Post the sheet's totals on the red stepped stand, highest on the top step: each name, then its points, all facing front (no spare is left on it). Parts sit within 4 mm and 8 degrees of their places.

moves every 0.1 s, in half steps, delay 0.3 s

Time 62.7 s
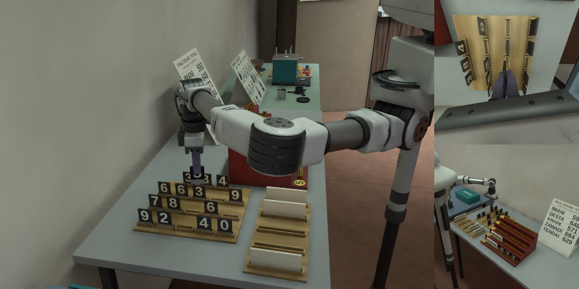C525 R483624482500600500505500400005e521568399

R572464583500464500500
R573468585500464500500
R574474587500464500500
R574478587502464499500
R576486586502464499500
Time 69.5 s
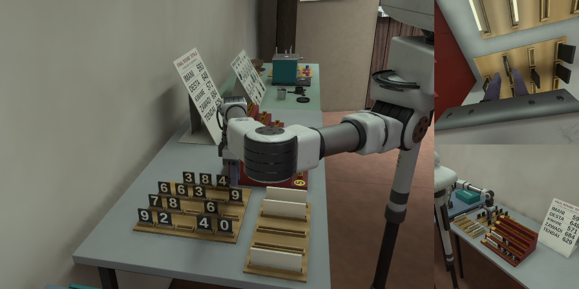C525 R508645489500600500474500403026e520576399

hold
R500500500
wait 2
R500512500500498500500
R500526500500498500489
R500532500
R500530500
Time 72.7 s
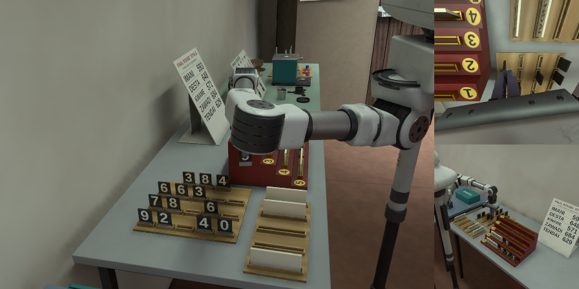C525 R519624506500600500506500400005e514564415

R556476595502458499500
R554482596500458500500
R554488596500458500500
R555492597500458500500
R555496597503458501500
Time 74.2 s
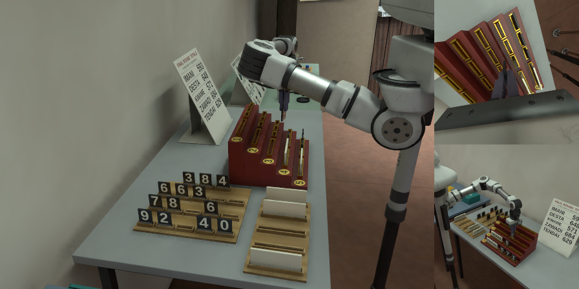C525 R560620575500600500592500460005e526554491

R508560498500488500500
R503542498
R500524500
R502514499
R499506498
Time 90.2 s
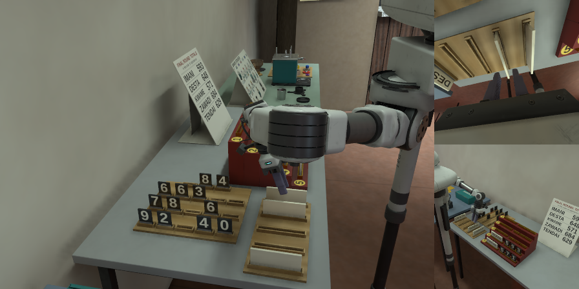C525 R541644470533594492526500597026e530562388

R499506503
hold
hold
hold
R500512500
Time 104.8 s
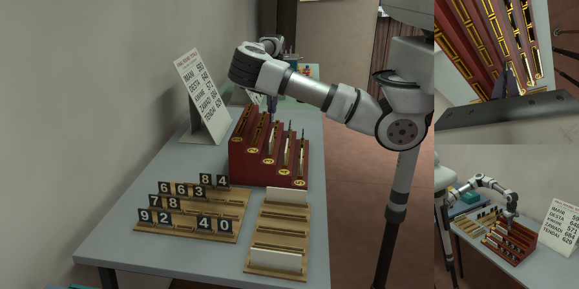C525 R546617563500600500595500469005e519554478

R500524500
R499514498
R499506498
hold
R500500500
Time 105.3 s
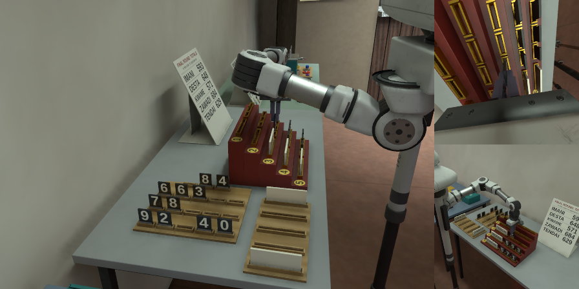C525 R549627567500600500597500476005e519558482

hold
hold
R500508500
R500518500
R500526500
R500528500
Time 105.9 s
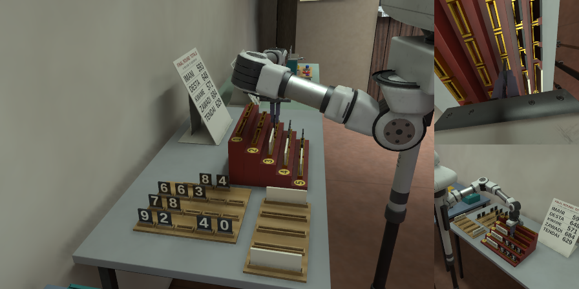C525 R549628567500600500597500476005e519559482

R500522500
R500516500500500500512
hold
hold
hold
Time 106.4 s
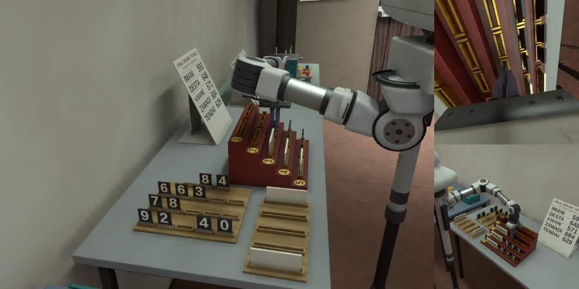C525 R549634567500600500597500476005e519561482

hold
hold
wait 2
R500478500
R498454497
R486434480500506500500
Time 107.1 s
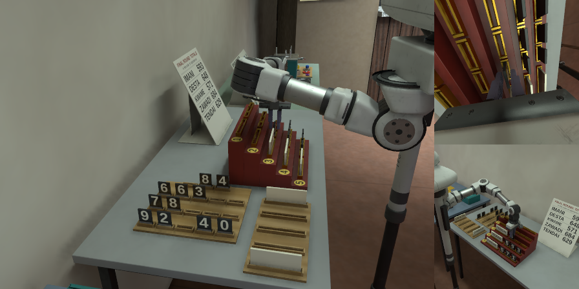C525 R549634567500600500597500476017e519561482

R475434456500516500509
R458442430498524501500
R450456411498530501500
R444472401500534500500
R442486397499536498500
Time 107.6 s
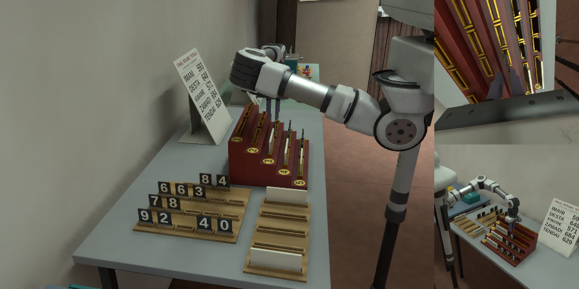C525 R543619557500600500594500465025e517555473

R437498398499536498500
R434506400497536499500
R430510401498536501500
R429514402498536501500
R426518406500536500500
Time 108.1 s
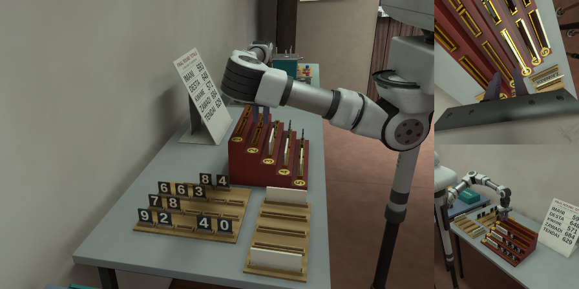C525 R529617535500600500580500440026e512555445

R423520408499536498500
R418520413500536500500
R416522417498536501500
R413524420498538501500
R413526420498538501500
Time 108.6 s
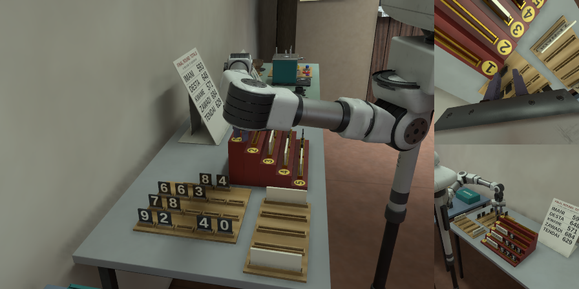C525 R510621511500600501558500418026e513561420

R412526421500538500500
R412524421500540500500
R410520422500540500500
R410518422498542501500
R411518424498542501500
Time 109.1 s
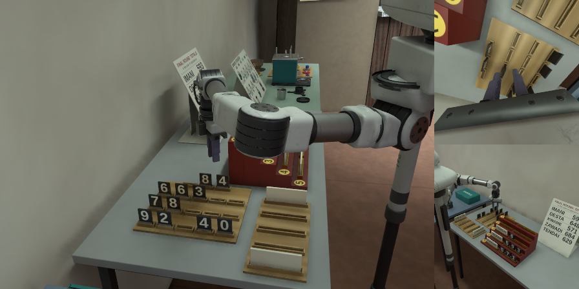C525 R485628489500600501525501403026e518568405

R414522425498542501500
R417532427500542500500
R424544430500540500500
R439556445500532500500
R458560462500524500500
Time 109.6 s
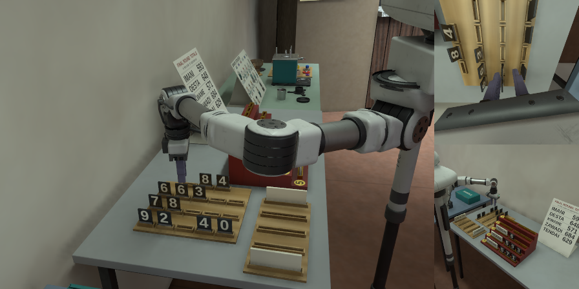C525 R466633472500600500493500400026e520573399

R478552482
R492538493499504503500
R498524501
R500514500
R501506502500500500500
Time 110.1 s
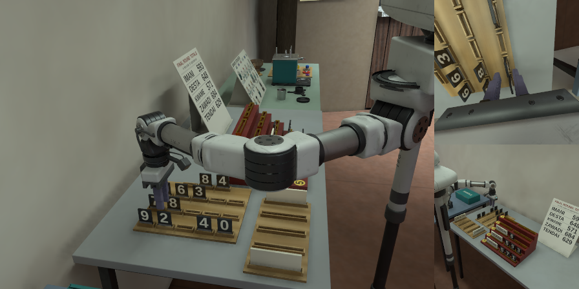C525 R456645464501600500475500403026e520580399

hold
hold
hold
R500512500
R500524500500500500489
R500532500
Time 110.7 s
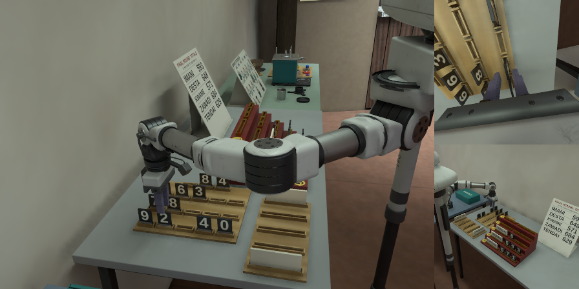C525 R456647464500600500475500403026e520581399

R500530500
R500522500
R500514500
hold
hold
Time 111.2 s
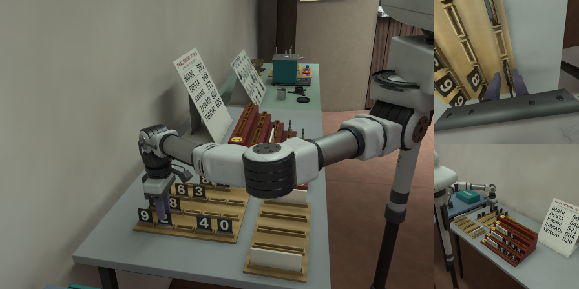C525 R456654464500600500475500403015e520584399

hold
R500500500500500500485
hold
hold
hold
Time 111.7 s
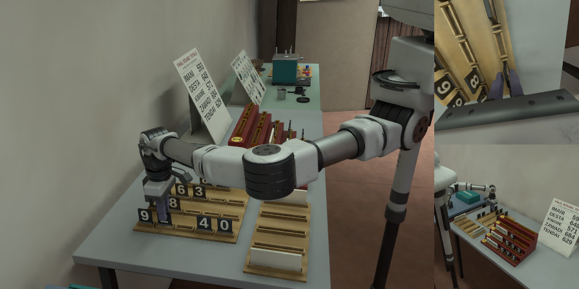C525 R456654464500600500475500403006e520584399

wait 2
R500476500
R502452503e498482497
R509424516500494500500
R521416534500488500500
R536414555500482500500
R546422573500476500500
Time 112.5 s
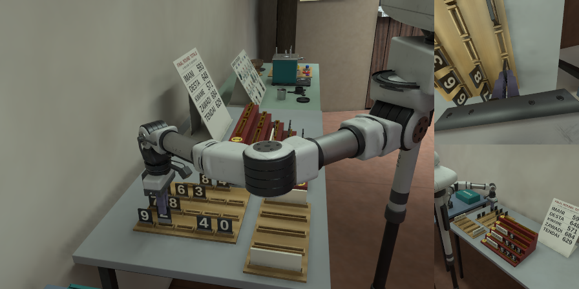C525 R457646465500600500477500403005e520581399

R554432582499472498500
R554440587500470500500
R556448590500470500500
R557452592502468499500
R560456594502468499500
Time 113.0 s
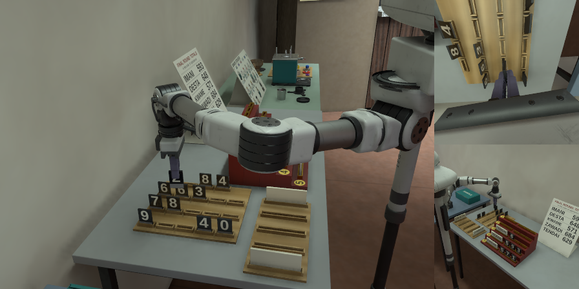C525 R468627482500600500497500400005e517570406

R560460594500468500500
R560466597500468500500
R561468599500466500500
R561470599502466499500
R562472598502466499500
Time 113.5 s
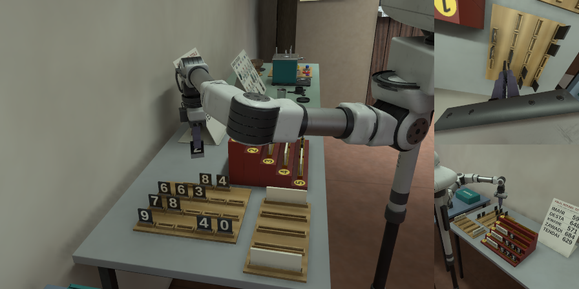C525 R483617506500600500525500403005e513563420

R564476597502466499500
R567480598500466500500
R569482597500466500500
R569484597501468502500
R569488594501468502500
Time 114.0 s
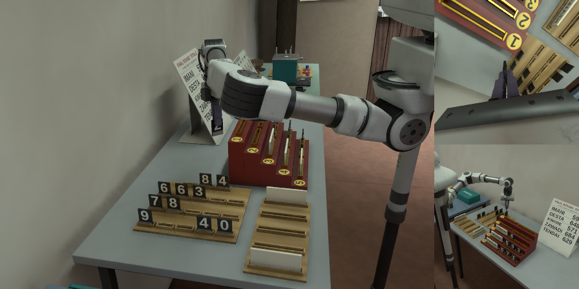C525 R499610530500600500552500415005e511557440

R574492594500468500500
R576496593502468499500
R577498592502468499500
R578502589501466502500
R580504588500468500500
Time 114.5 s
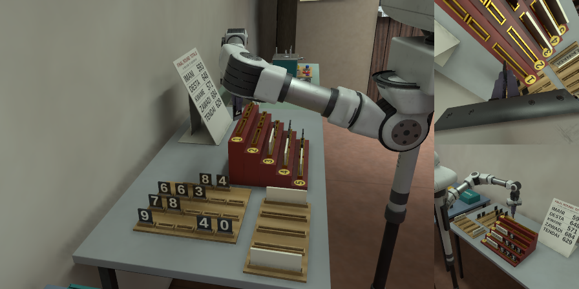C525 R519607556500600500576500434005e514553464

R582510584500468500500
R584520579502466499500
R587536564503464501500
R582552543501466502500
R564564519500472500500
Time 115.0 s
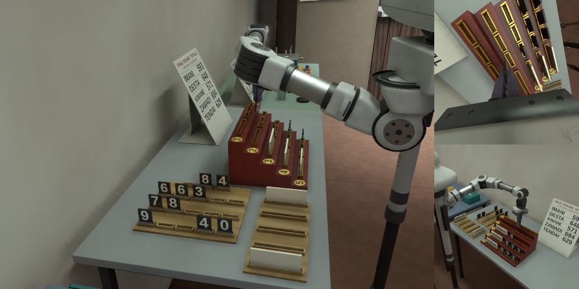C525 R538609576500600499590499456005e523553486

R543568503502480499500
R519558496502490499500
R508542498
R500524500
R500514500
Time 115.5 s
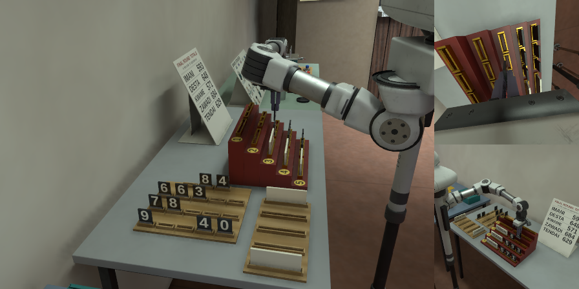C525 R552624581500600500597500476005e526558494

hold
hold
R500500500
hold
hold
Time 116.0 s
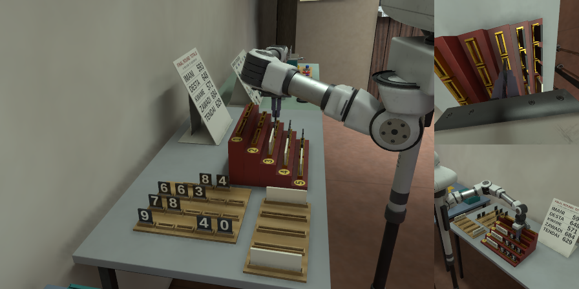C525 R552628581500600500597500476005e526560494

R500508500
R502518499
R502524499
R500524500
R498520501
R500514500500500500512
R500506500
hold
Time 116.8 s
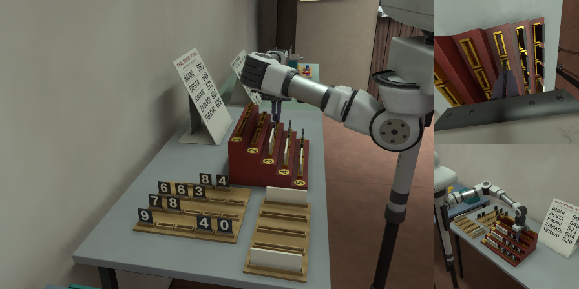C525 R552632581500600500597500476005e525562494

hold
hold
hold
hold
hold
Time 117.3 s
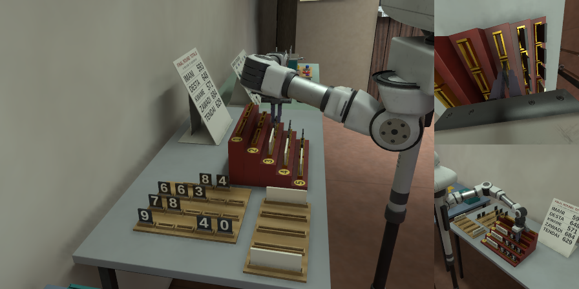C525 R552633581500600500597500476017e525563494

hold
R500478500
R498456497
R487436485498506501500
R473434465498512501509
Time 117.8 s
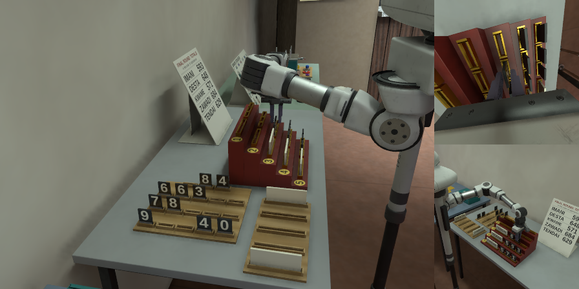C525 R552633581500600500597500476017e525562494

R456440442498520501500
R441452423498526501500
R432466412496530500500
R428478410496532500500
R428490410497532502500
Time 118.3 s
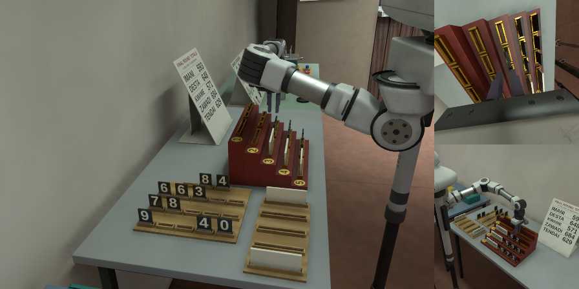C525 R546619572499600499594500467017e521554483

R425498409495532503500
R425502409495532503500
R425506409497530502500
R424508410497530502500
R423510413497532502500
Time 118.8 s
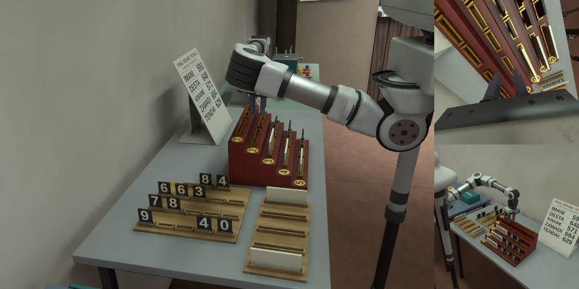C525 R525615548497600497580500440026e514553460

R424512414497532502500
R423514413497532502500
R421516414497530502500
R420518416498532504500
R420520419498532504500
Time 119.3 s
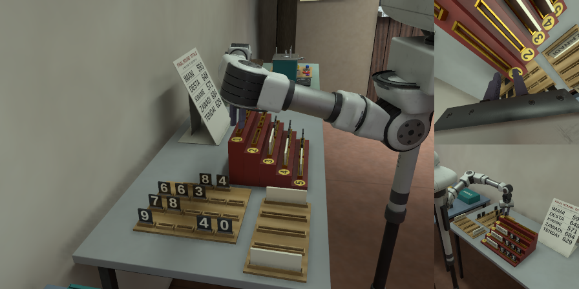C525 R508617528495600496563500422026e512556437

R418520420498532504500
R416520421498532504500
R416520421498534504500
R416520421498534504500
R416520421499534503500
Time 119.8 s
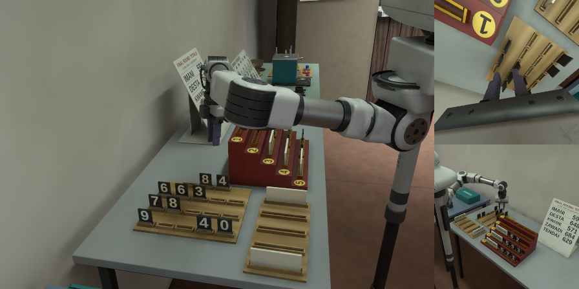C525 R488622507491600496539500408026e514560419

R413520423500534504500
R414518425498534505500
R415522426498536505500
R416530428500536504500
R417540430500536504500
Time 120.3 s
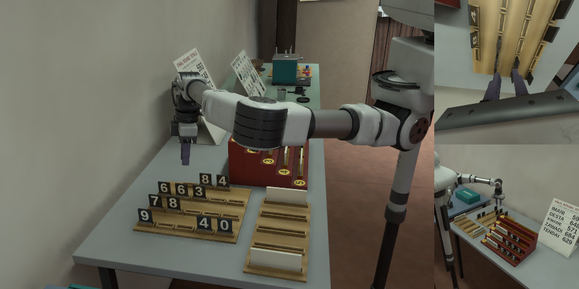C525 R466627487487599499511500401026e517566407

R422550436500534504500
R440556451500526504500
R460560465499518503500
R479552484
R493538495
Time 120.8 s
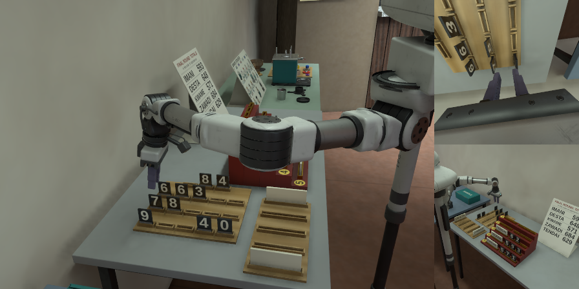C525 R445638469484599504479500402026e518574402

R500524500
R501514502
hold
R501502502
hold
